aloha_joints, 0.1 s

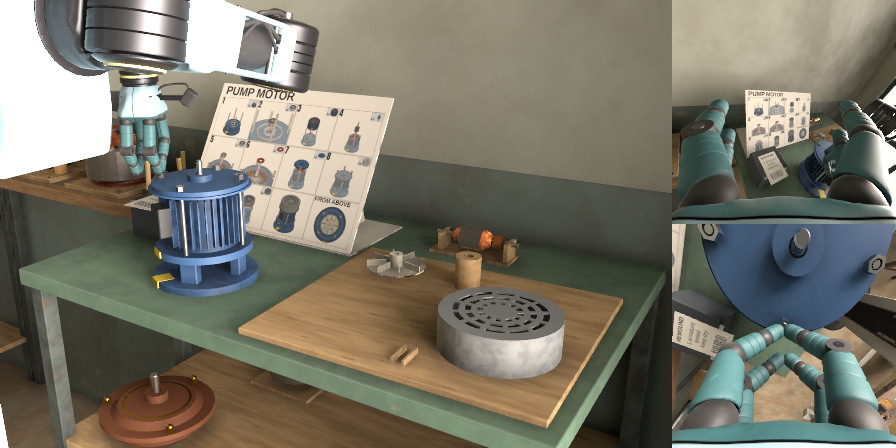R joints 77 -1 -84 90 -103 97 62, 370 98 186, 0 -1 -100, -89 -46 0, 0, tips 18 -7 130, 19 7 129, -19 6 130, -19 -6 130. L joints -1 22 55 127 -81 85 -108, 411 367 404, 80 -60 -7, -55 -77 32, 112, tips 19 66 131, 19 -66 131, -19 -66 131, -19 66 131. Torso joints 772. Base. Camera -441 -784 472, 80 51 -32, 54 -84 -1
[-0.019, 0.381, 0.962, 2.220, -1.422, 1.481, -1.884, 1.00, 0.019, 0.066, 0.131, 0.019, -0.066, 0.131, -0.019, -0.066, 0.131, -0.019, 0.066, 0.131, 1.339, -0.014, -1.461, 1.570, -1.806, 1.688, 1.083, 0.00, 0.018, -0.007, 0.130, 0.019, 0.007, 0.129, -0.019, 0.006, 0.130, -0.019, -0.006, 0.130, 0.772, 0.000, 0.000, 0.000]

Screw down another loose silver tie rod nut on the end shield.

[-0.018, 0.383, 0.961, 2.220, -1.422, 1.480, -1.881, 1.00, 0.019, 0.066, 0.131, 0.019, -0.066, 0.131, -0.019, -0.066, 0.131, -0.019, 0.066, 0.131, 1.330, -0.006, -1.464, 1.574, -1.810, 1.678, 1.098, 0.00, 0.018, 0.000, 0.127, 0.019, -0.002, 0.125, -0.019, -0.004, 0.125, -0.019, 0.004, 0.125, 0.771, 0.000, 0.000, 0.000]
